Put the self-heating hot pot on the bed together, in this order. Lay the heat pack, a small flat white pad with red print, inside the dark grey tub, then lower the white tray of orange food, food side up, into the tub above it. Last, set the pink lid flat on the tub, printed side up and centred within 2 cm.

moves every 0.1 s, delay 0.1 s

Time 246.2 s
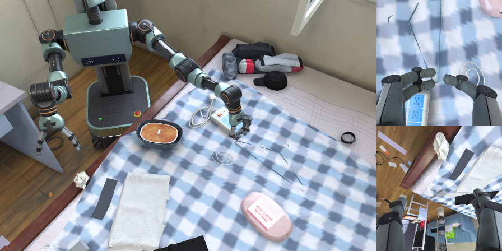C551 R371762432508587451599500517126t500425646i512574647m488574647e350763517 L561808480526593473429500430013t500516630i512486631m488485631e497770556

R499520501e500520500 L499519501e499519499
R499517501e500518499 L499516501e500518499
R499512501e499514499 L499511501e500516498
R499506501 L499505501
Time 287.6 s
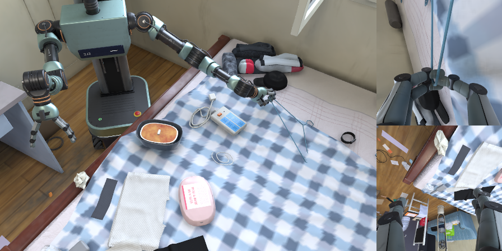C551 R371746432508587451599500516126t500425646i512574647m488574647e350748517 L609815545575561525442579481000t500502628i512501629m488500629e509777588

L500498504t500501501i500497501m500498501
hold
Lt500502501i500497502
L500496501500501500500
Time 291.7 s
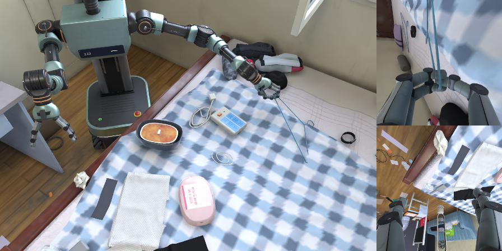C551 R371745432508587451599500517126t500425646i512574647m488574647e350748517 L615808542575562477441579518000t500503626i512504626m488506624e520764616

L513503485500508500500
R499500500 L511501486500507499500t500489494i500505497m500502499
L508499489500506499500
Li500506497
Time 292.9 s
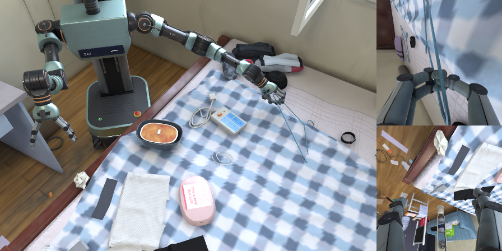C551 R371746432508587451599500517126t500425646i512574647m488574647e350748517 L621812536572561468444579525000t500502627i512505627m488507625e517770605

L501498503
hold
R498498501
hold
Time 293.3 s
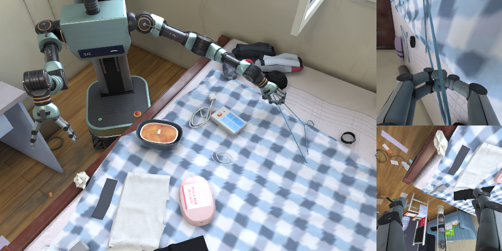C551 R371746432508587451599500517126t500425646i512574647m488574647e350748517 L622812536572561468444579525000t500502627i512504627m488507626e517770604

R498499501 L500498502
L500500502
L500502502
L500504502
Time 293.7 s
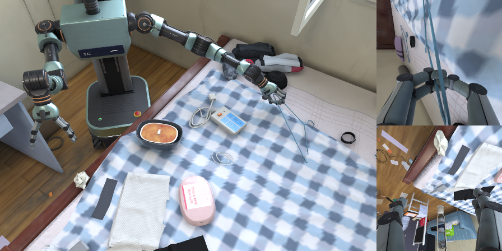C551 R371746432508587451599500517126t500425646i512574647m488574647e350748517 L622813537572561468444579525000t500502627i512504627m488507626e517770604

L500505502
R500499501 Lt500490493i500507496
Lt500492495i500506497m500503499
L498499501t500495497i500503499m500500501
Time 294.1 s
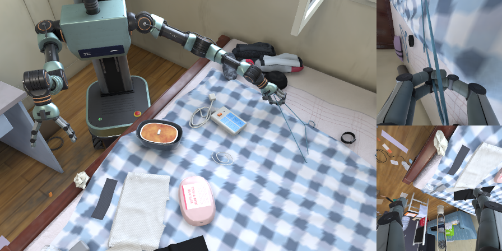C551 R372746432508587451599500517126t500425646i512574647m488574647e350749517 L623814537572561468444579525000t500501627i512504628m488506626e516771603

L498499501t500504503i500492503m500490505
L498499501t500504502m500490504
L498502501
L497504502
L497505502500500501500
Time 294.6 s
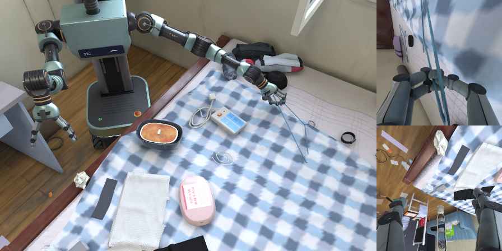C551 R371746432508587451599500517126t500425646i512574647m488574647e350748517 L622815537572562468444579525000t500502628i512499629m488503627e516771603

L497504503
L497505502500500501500i500497502
L497504502
L498501501
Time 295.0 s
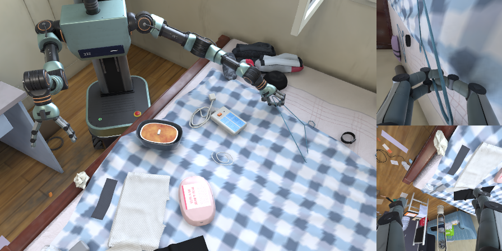C551 R371746432508587451599500517126t500425646i512574647m488574647e350748517 L622818538571562468443578525000t500501628i512499629m488503627e516772604

R498499501
hold
hold
L495498500
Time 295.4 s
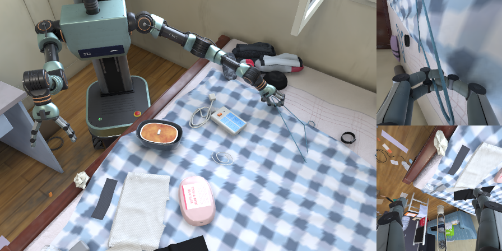C551 R371746432508587451599500517126t500425646i512574647m488574647e350748517 L621818538571563468443578525000t500501628i512499629m488503627e516772603

L490498498
L488497497
L488496497
L488495497
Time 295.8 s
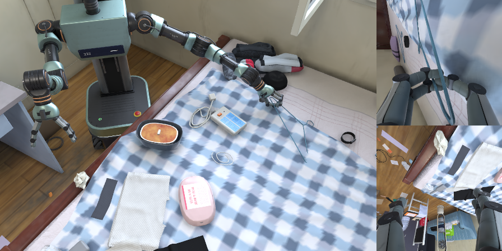C551 R371746432508587451599500517126t500425646i512574647m488574647e350749517 L618818537571563468442578525000t500501628i512499629m488503627e516772607

L489495497
L492497498
hold
hold
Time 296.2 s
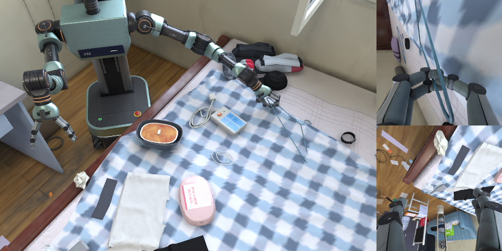C551 R371746432508587451599500517126t500425646i512574647m488574647e350748517 L614817536571563468443578525000t500501628i512499629m488503627e517772610

hold
L501497502500498500500
L503497504500495500500
L504498505500494500500
L503498504500494500500
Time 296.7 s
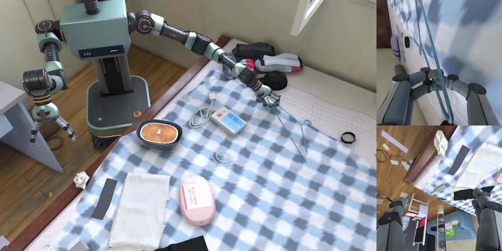C551 R371746432508587451599500517126t500425646i512574647m488574647e350748517 L615817536572563471442578524000t500501628i512499629m488503627e516772609

L503498504500493500500
L504498505500493500500
L504498506500493500500
L504497506500493499500
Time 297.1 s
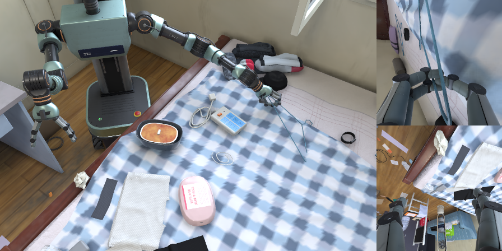C551 R371746432508587451599500517126t500425646i512574647m488574647e350748517 L617817538574563478440578518000t500501628i512499629m488503627e516773606

L504497506500493499500
L503498507500493500500
L503499507500494500500
L503498508500494500500
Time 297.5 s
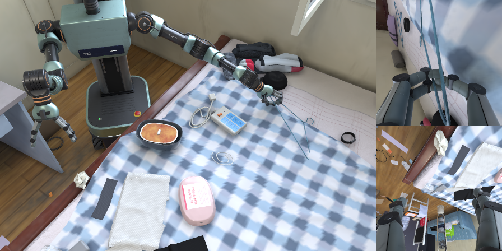C551 R371746432508587451599500517126t500425646i512574647m488574647e350748517 L619817541576563485438578512000t500501628i512499629m488503627e515774602

L503498509500493499500
L503497509500493499500
L503498509500493500500
L503498509500493500500
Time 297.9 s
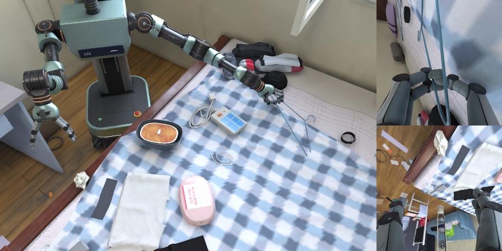C551 R371746432508587451599500517126t500425646i512574647m488574647e350749517 L621817544578562492438578506000t500501628i512500628m488502627e515774600

L503498510500493499500
L503498511500493499500
L503498512501493499500
L502498511500493499500
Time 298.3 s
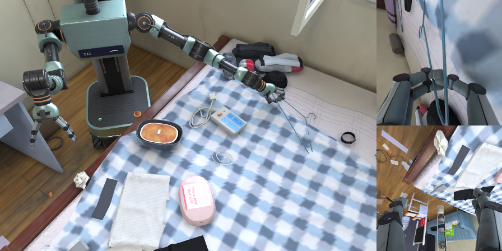C551 R371746432508587451599500517126t500425646i512574647m488574647e350749517 L623817548578562499438578500000t500501628i512500628m488502627e514773597

L502498511500493500500
L502498511500493500500
L500498507
hold
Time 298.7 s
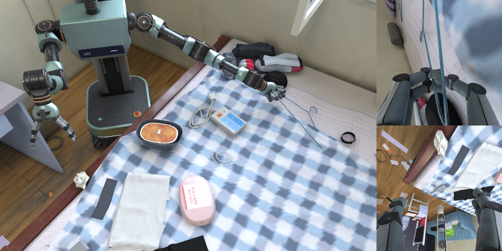C551 R371746432508587451599500517126t500425646i512574647m488574647e350748517 L624817552578562506438579495000t500501628i512500628m488502627e514772594

hold
hold
L499498501
hold
hold
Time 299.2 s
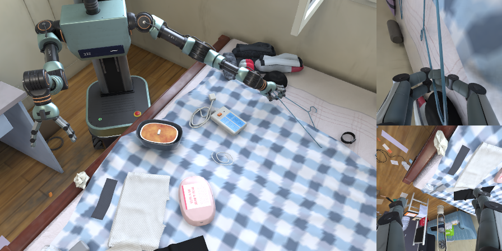C551 R371746432508587451599500517126t500425646i512574647m488574647e350749517 L625817553578562507439579494000t500501628i512500628m488502627e514772595

R499502501e500502500 L499497501e500503499
R499506501e500506500 Le501506500
R499510500e500509500 Le501509501
R499512500e500511500 Le502510502
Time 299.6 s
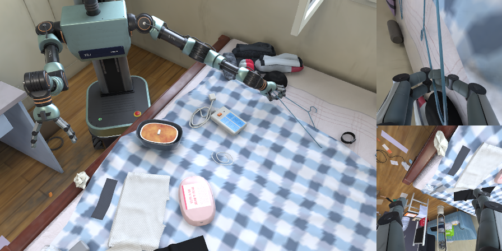C551 R371748432508587451599500517126t500425646i512574647m488574647e350750517 L625817553578562507439579494000t500501628i512500628m488502627e514773595

R499514501e500515500 Le502512503
R499517501e500518500 Le503514503
R499518501e500519500 Le503514502
R499520501e500520500 Le503515502
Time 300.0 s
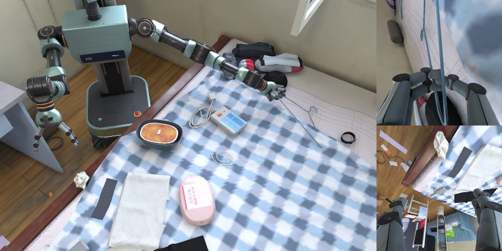C551 R371755432508587451599500517126t500425646i512574647m488574647e350756517 L625817553578562507439579494000t500501628i512500628m488502627e516778597

R499520501e500520500 Le503515501
R499520501e500520500 Le503515501
R499519501e500520500 Le502514500
R499518501e500518500 Le502513499
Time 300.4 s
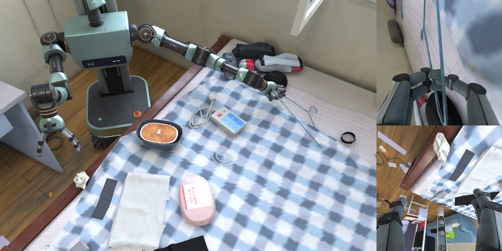C551 R371763432508587451599500517126t500425646i512574647m488574647e350765517 L625817553578562507439579494000t500501628i512500628m488502627e517784599

R499517501e500517500 Le501512498
R500514501e500514500 L499499501e501511498
R500511501 Le500509498
R499507501
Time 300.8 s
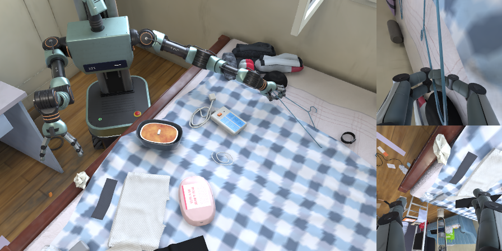C551 R371770432508587451599500517126t500425646i512574647m488574647e350773517 L625817553578562507439579494000t500501628i512500628m488502627e518789600

hold
hold
R499500500
hold
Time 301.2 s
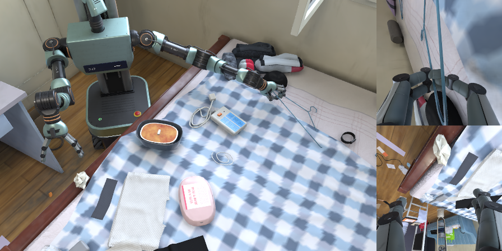C551 R371772432508587451599500517126t500425646i512574647m488574647e350774517 L625817553578562507439579494000t500501628i512500628m488502627e518790600

hold
hold
L499499504500497499500
L499499507501494499500
L500500509501493498500
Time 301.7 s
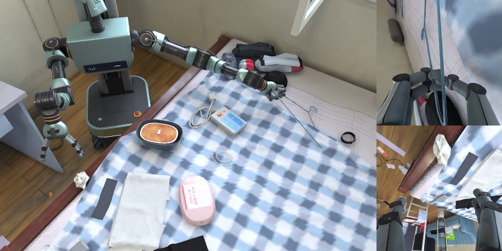C551 R371772432508587451599500517126t500425646i512574647m488574647e350774517 L625817554579561509439579493000t500501628i512500628m488502627e518790599

L500499509500494498500
L500499510500494498500
L500499509501493498500
L499500508501493498500
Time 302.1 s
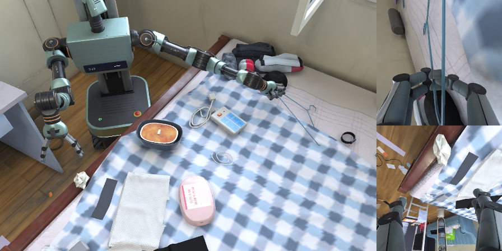C551 R371772432508587451599500517126t500425646i512574647m488574647e350774517 L625817557579559516442581488000t500501628i512500627m488502628e518791598

L499499508501493499500
L499499509501493499500
L499499508501493498500
L500499509501492498500
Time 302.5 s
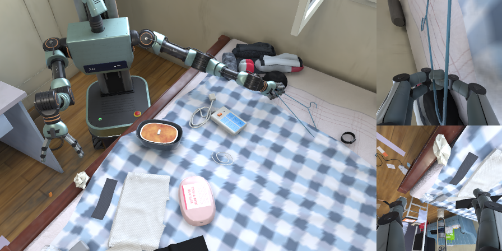C551 R371772432508587451599500517126t500425646i512574647m488574647e350774517 L625818560579557524445582484000t500501628i512501626m488501629e517791595

L500498509501492498500
L499498508501493498500
L498499507501493498500
L499499507501493498500
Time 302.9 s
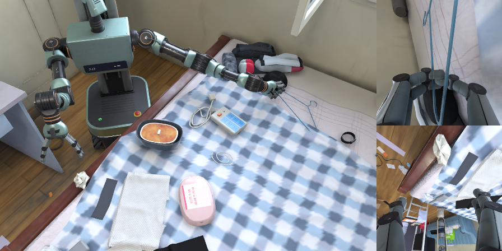C551 R371772432508587451599500517126t500425646i512574647m488574647e350774517 L626818563578555531449584480000t500502628i512501626m488498631e516791592

L499498506501494498500
L498498505501495499500
hold
L498499502
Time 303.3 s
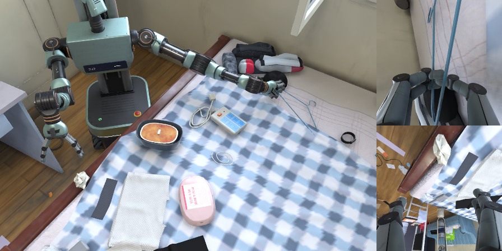C551 R371772432508587451599500517126t500425646i512574647m488574647e350774517 L626818565577553537453585477000t500502628i512501626m488498632e516790589

Lt500504502i500494504m500498499
Lt500505502
hold
Lt500505502i500493504
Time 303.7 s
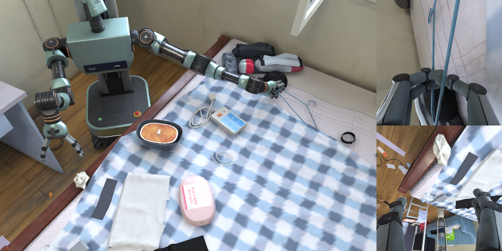C551 R371772432508587451599500517126t500425646i512574647m488574647e350774517 L626818565577553537453585477000t500502627i512501626m488497631e516789588

hold
Lt500505502
hold
Lt500506502i500493505m500497500
